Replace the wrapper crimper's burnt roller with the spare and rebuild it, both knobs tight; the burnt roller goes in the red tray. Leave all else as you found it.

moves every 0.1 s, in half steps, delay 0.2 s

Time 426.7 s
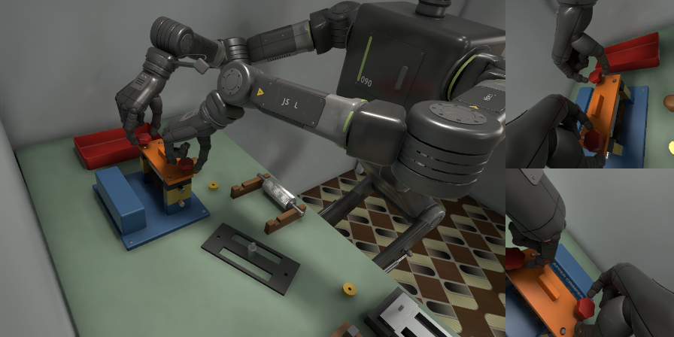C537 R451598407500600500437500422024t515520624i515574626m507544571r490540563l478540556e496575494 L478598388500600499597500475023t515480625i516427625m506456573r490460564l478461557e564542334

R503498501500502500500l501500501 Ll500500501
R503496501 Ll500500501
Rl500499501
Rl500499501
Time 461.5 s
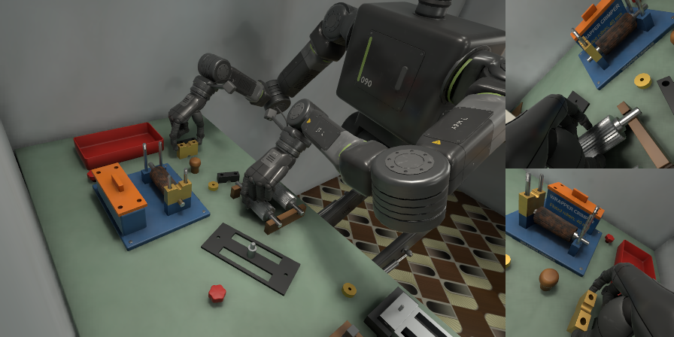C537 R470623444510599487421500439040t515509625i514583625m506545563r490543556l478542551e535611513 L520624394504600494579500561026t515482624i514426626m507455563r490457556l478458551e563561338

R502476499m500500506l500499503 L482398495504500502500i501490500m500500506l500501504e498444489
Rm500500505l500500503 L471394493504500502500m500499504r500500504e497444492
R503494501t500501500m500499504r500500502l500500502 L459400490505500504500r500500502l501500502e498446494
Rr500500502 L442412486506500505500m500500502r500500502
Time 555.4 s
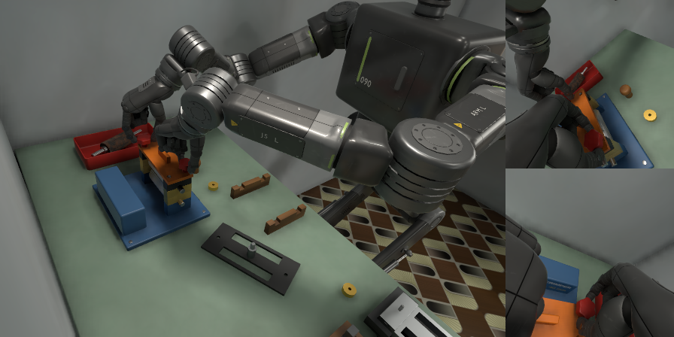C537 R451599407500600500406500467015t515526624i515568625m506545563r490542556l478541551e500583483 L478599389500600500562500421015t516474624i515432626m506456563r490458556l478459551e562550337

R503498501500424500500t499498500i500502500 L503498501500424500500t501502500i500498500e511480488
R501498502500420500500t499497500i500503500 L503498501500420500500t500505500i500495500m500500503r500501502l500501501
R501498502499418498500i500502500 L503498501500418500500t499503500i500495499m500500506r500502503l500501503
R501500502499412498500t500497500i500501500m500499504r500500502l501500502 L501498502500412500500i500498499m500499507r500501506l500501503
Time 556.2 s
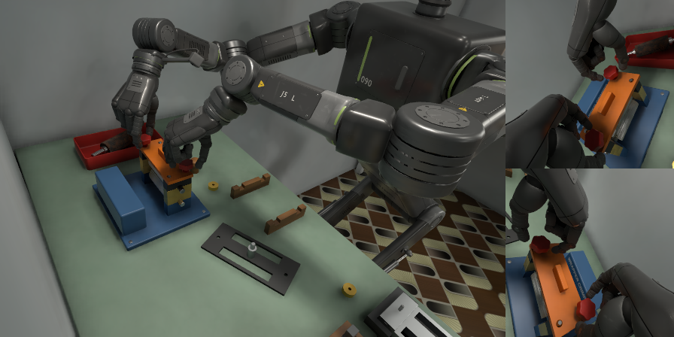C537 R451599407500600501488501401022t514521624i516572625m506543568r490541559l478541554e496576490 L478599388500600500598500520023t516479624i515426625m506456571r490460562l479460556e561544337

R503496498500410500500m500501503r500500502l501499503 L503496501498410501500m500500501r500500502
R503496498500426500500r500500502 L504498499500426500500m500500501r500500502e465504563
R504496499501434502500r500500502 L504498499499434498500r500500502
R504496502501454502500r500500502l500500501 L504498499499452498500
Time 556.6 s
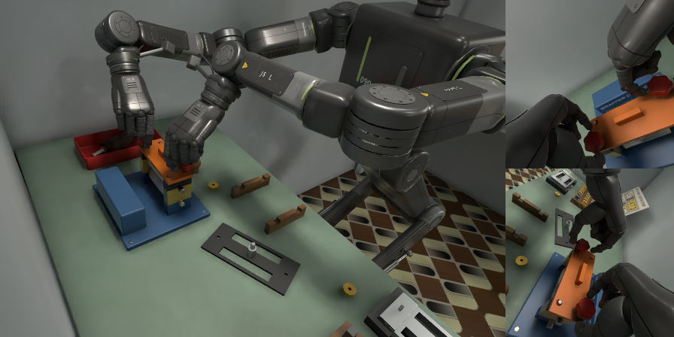C537 R451599407500600499554499416023t515521624i515573625m506544573r490540564l479538558e493565476 L478599388499600500562500578022t515479624i515427625m506457574r490460564l478461559e551545351

R503496501501478502500 L504498502
Rl500501501
hold
R504498502500502500500
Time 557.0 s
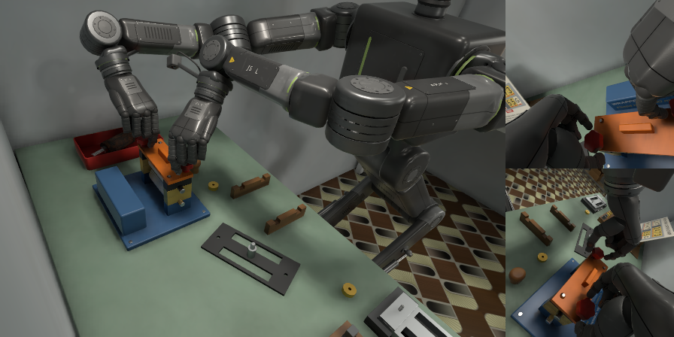C537 R451599407500600500575500434023t515521624i515573625m506544574r490540566l479538559e493555463 L478599388500600500539500592022t515479624i515427625m506457574r490460566l479461559e547545359

hold
hold
R504496499500512500500t500504500i500496500 L502498499500510500500t500497500i500503500
R504496499500526500500t500509500i500491500 L503498498500526500500t500491500i500509500
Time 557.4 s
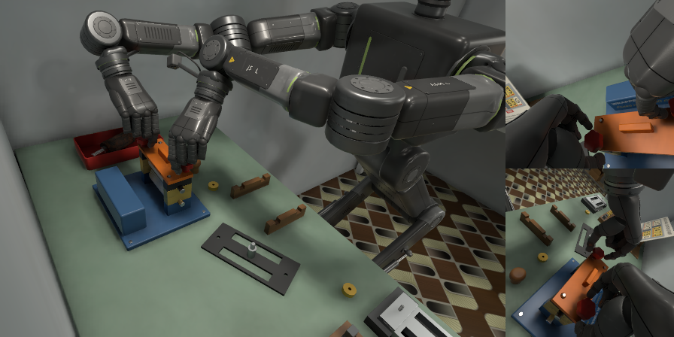C537 R451599407500600500575500433023t515521624i515573625m506544574r490540566l479539559e493555463 L478599388500600500539500592022t515479624i515427625m506457574r490460566l479461559e547545359

R503498501500550500500t500512500i500488500 L503498498500552500500t500489500i501511500
R503498501500572500500t500511500 L504496499500574500500t500498500i501511500e532490437
R503498501500590500500t502506498i501493498m500500499r500500499 L503498498500588500500t500495498i501505498m500500499r500499500
R503500501500604500500t503513495i503485494m500500497r500500497l500500497 L503500498502602499500t500487496i502512496m500500497r500499498l500500498e550494422
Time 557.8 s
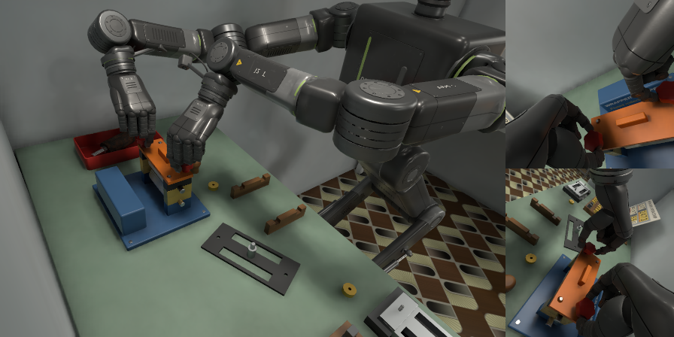C537 R451599407500600500556500417015t514526625i515568626m506544574r490540566l479539559e493561471 L478599389500600499561500579015t516475625i515432626m506457574r490460566l479461559e549545355

R504500499500610500500t504520493i504478492 L503500501502612499500t501478493i503519493r500500497
R504498499498612501500i503479493m500500497r500500497l501500497 L504498499503614501500t500479494m500500497r500500497l501500497
R504498499498606501500t504520494i502478493m500500497r500500497l501501498 L504498499501606502500t500479494i503520494m500500497r500500497e538494457
R504498499498596501500m500500497r500500497l501501498 L503498498501594502500m500500497r500500497l501499498
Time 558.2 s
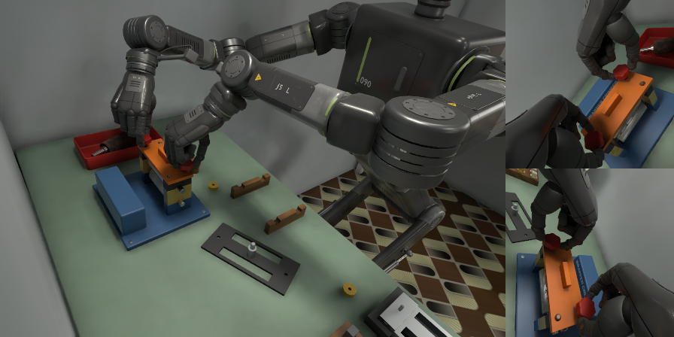C537 R451599407500600501487501401013t513527624i517567625m507544571r490540563l479539557e495574488 L478599388501600499598499520014t516474624i516434625m507457572r490460564l478460557e558544340

R502498499500584500500m500500497r500500497l500500498 L502496499503584501500m500500497r500500497l500499498
R502498499500580500500m500500497r500500497l500500498 L502498499503582501500
R502498499500582500500 L502498499503582501500i502521493m500500497r500500497l500500498
R502498499500582500500t504521494m500500497r500501497l500501498 L502498499500582500500
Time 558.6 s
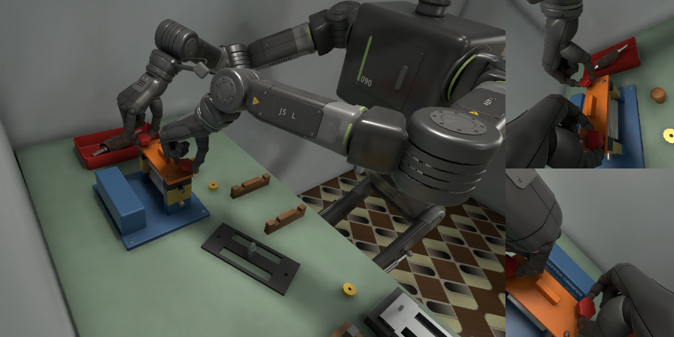C537 R451599407500600500430500429013t514527624i515567625m507544568r490540560l479540554e498579492 L478599388501600499590499456013t516473624i516433625m507457568r490460560l479460555e564544334

R502496499500562500500 L503498501502562499500m500500497r500499498l500499498
R502496499501532502500 L503496501503532501500
Rm500501498r499501499l500501499
Lm500499499r499499499l500499499
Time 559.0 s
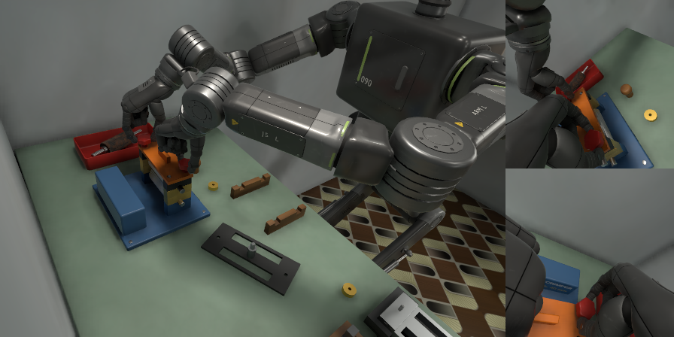C537 R451599407500600499405499470013t514527624i515567625m507544564r490541557l479541552e499581485 L478599388500600500559500419013t517473624i515433625m507457565r491459558l479459552e562550337

hold
Rr500502499
Lm500499499r500499499
hold
R502496499500500500500
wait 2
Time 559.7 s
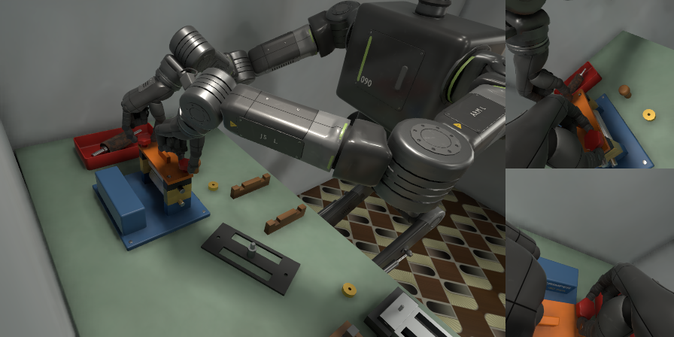C537 R451599407500600499404499471014t514527624i515567625m507545563r490543556l478542551e499581484 L478599388500600500558500419014t516473624i515433625m507455563r490458556l478458551e561551338

R502496499500490500500t503515496i502486496 L502498499500492500500t499486497i502515496
R502496499500478500500t501505499i501496499 L502498499500478500500t500496499i501504499
R503498501500458500500t500499500i500501500 L502498499498454501500t500501500i500499500
R502498499500440500500t499499500i500501500 L503498498498432501500t501501500i500498500
R503498501500428500500t499498500i500501500 L503498498500422500500t501501500i500498500e511478485
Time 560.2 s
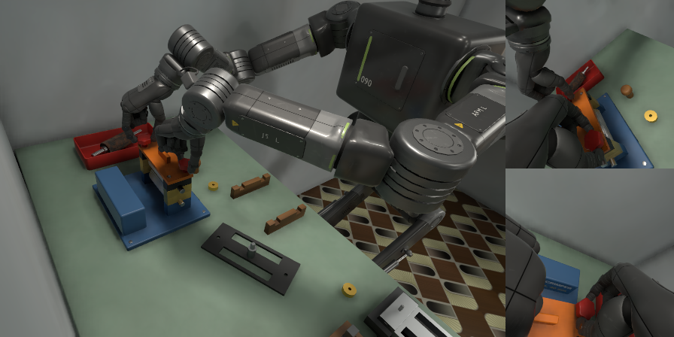C537 R451599407500600500407500464015t515526624i515567625m507545563r490543556l478542551e499581485 L478599389500600500563500423015t515474624i515433625m507455563r490458556l478458551e562550337

R501498502498426501500t499498500i500502500 L503498501502418499500t501502500i500498500
R501498502498426501500t499495500i500505500m500499502r500499502l500499501 L501498502500416500500t500504500i500497500
R501498502500422500500t500496500i500504500m500499506r500498504l501498503 L501496502500412500500t500503500i500497500
R501498502500412500500t501498500m500500507r500497505l501498506 L501496502501402502500i500498500m500501504r500500503l501502502
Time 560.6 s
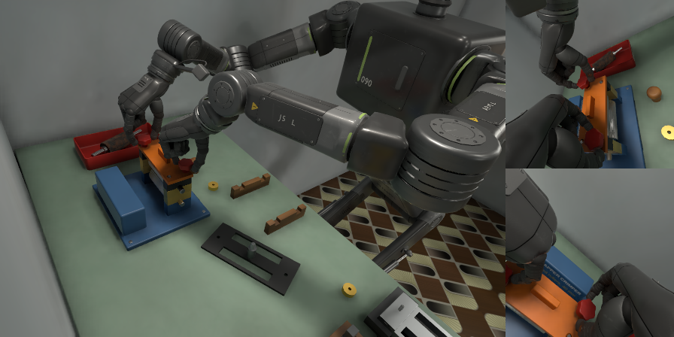C537 R451599407500600500433500426019t514524624i515569625m507545563r490543556l478542551e498579491 L478599388501600500593499464018t516476624i515430625m507455563r490458556l478458551e564545334

R501496502500404500500m500500506r500499506 L503498501498394501500t499501500m500501506r500501504l500501503
R503496501500398500500m500500506 L503498501498386501500t499501500m500500506r500503504l501502505e445500572
R502496499498398501500r500500504l500500502 L503498501500384500500m500500506r500501505l500501503
R502498499498402501500r500500502l500500502 L503498501500388500500m500500505
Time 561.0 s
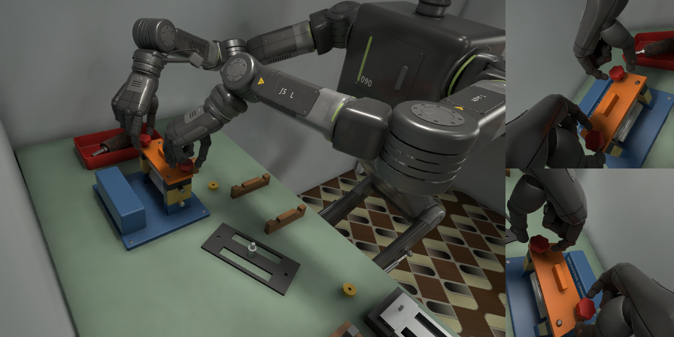C537 R451599407500600501487501401024t515520624i515573625m507544569r490540561l479539556e495575490 L478599388500600500596500530022t516478624i515427625m507456566r490458558l478459553e559544340

R503496498498410501500r500500502 L504500502499400498500m500501504r500500504l500500502e453508591
R504496499500446500500 L506498501499440498500m500500502r500500502
Lm500500502r500500502
R504498502501496502500 L504498499499496498500l500500502
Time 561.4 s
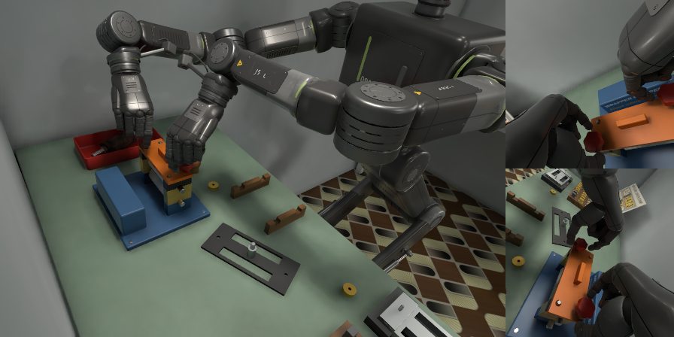C537 R451599407500600499552499415023t515520624i515574625m507544574r490541565l479539559e493564475 L478599388499600500548500588023t515479624i515427625m507456573r490460564l478460556e549546356

R504496499 Lr500500501
hold
Rt500501500 Li500501500l501501501
R502498499500508500500t500507500i500494500 L503498498500508500500t499494500i500507500
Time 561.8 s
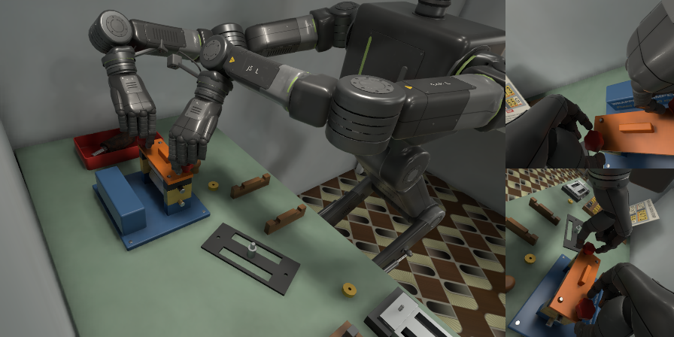C537 R451599407500600499560500420023t515520624i515574625m507544574r490541566l479539559e493561472 L478599389500600499539500592023t515479624i515427625m507456574r490460565l478460559e547545359

R503498501500518500500t500512500i501488500 L503496498500518500500t500489500i501512500
R503498501500542500500t500512500i501488500 L502496499501546502500t500489500i501513500
R503498501500572500500t500501500i500497500 L502498499501582502500t500499499i500502499
R503500501500590500500t502509497i501491497m500500499r500500499l500500499 L503498498500604500500t501491497i502510496m500500498r500500498l500500498e547492417
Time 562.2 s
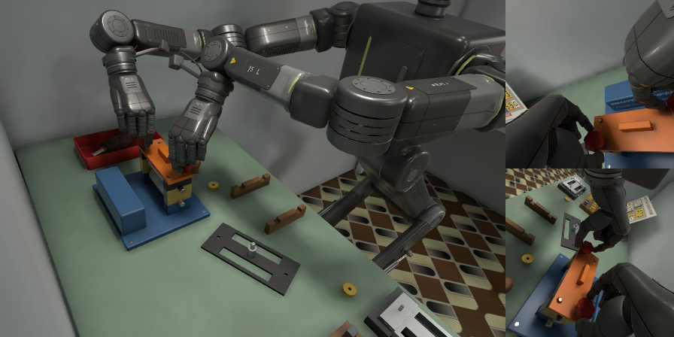C537 R451599407500600500556500417016t515526625i515569626m507544574r490541566l479539559e493563473 L478599388500600499544500590016t515476625i515432626m507456574r490460566l479461560e548545358

R503500501500596500500t503517494i502483494m500500497r500500497l500500497 L504500499502614499500t501483494i503517493m500500497r500500497l500500497
R503498501500594500500t504521493i503479493l501500497 L503498501502612499500t500479494i503520493l501500497e554498427
R504498499500594500500i503480493m500500497r500500497 L503498501502610499500t500479494i503521493m500500497r500500497l501499497
R504498499497586499500t504522493i504478493m500500497r500500497l501501498 L504496499501602502500m500500497r500500497e535492459
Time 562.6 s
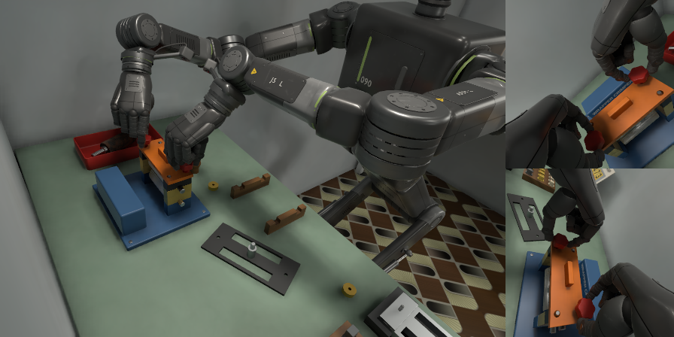C537 R451599407500600500502500400014t514527624i515567625m507544573r490541564l478539558e495573488 L478599388501600499590500543015t516474624i515434625m507456573r490460564l479461558e556544343

R503498498497578499500m500500497l500501498 L504496499501592502500m500500497l500500498
R503498498500570500500m500500497r500500497l500500498 L503496498503584501500m500500497r500500497l500500498
R503498498500566500500m500500497l500500498 L502498499502580499500
R503498498500568500500m500500497r500501497l500501498 L502498499502580499500m500500497r500499497l500499498
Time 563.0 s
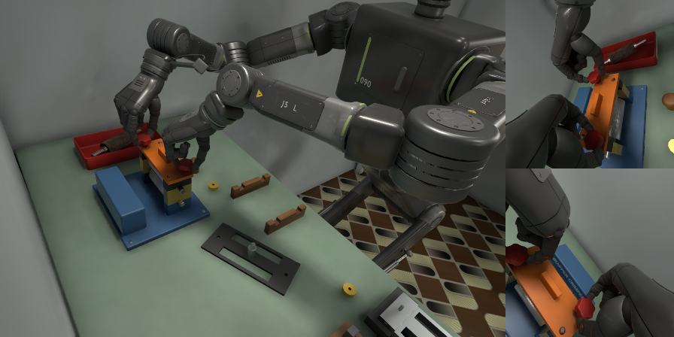C537 R451599407500600499444499417013t514527624i516567625m507544569r490541561l479540555e497578493 L478599388500600499596499473014t516473624i515433625m507456569r490460561l479460555e564543334

R503498498502568499500 L502496499502580499500
R503498498502546499500i502479493m500500497r500501498l500501498 L502496499503556501500m500500497l500499498
R503496498500522500500 L504496499503526501500m500500497r499499499
hold
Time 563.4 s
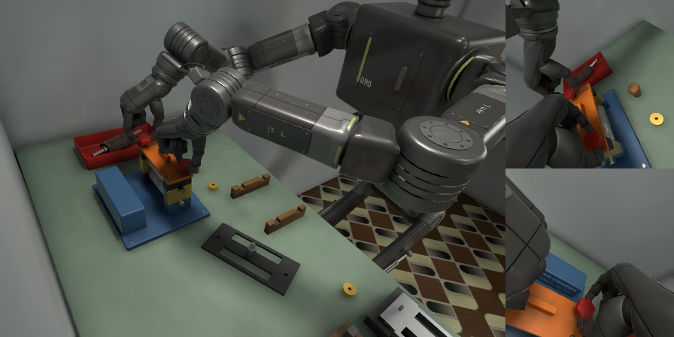C537 R451599407500600499412499452013t514527624i516567625m507544565r490541558l479541552e498580489 L478599388500600499567499426014t516473624i515433625m507456566r490459558l479460553e562549336

Rt505523493m500501499r499501499
Rt505521494i503481494 Lt500481494m499499499r500499499l500499499
R503498498502496499500t503512497i502489497r500501500 L502496499500496500500t499488497i502513497m500499500l500499500
R503498498502488499500t500502500i500498500m500499500r501500500 L502496499500488500500t500498500i500502500m500500501r500501500l500500501
